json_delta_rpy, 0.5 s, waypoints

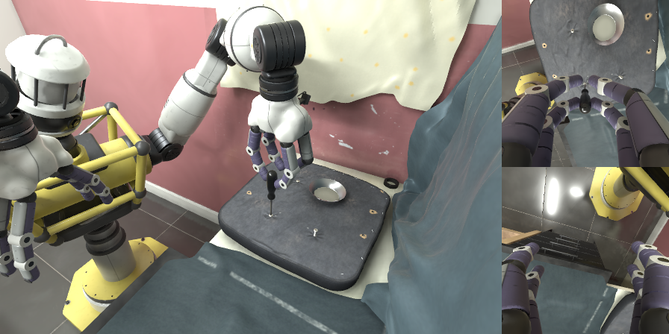R 478 -83 183, 0 0 -100, -58 81 0, 202, tips 29 -117 235, 29 116 235, -29 116 235, -29 -116 235. L 692 423 223, -4 13 -99, 100 7 -3, 11, tips 29 19 235, 29 -18 235, -29 -23 236, -29 23 236. Camera 1106 -32 672, -62 53 -58, 65 76 0

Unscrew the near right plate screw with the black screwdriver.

{"right": {"position": {"x": 1.0, "y": 0.3, "z": -0.4}, "index": {"index_x": 0.0, "index_y": -0.1, "index_z": 0.0}, "middle": {"middle_x": 0.0, "middle_y": -0.1, "middle_z": 0.0}, "ring": {"ring_x": 0.0, "ring_y": 0.1, "ring_z": 0.0}}, "left": {"position": {"x": -21.3, "y": -12.1, "z": -4.4}, "rotation": {"roll": 1.7, "pitch": -3.5, "yaw": 55.3}, "thumb": {"thumb_x": 0.0, "thumb_y": 0.4, "thumb_z": -0.5}, "index": {"index_x": 0.0, "index_y": -0.2, "index_z": 0.1}, "middle": {"middle_x": 0.0, "middle_y": 48.0, "middle_z": -24.5}, "ring": {"ring_x": 0.0, "ring_y": -48.9, "ring_z": -26.0}}}
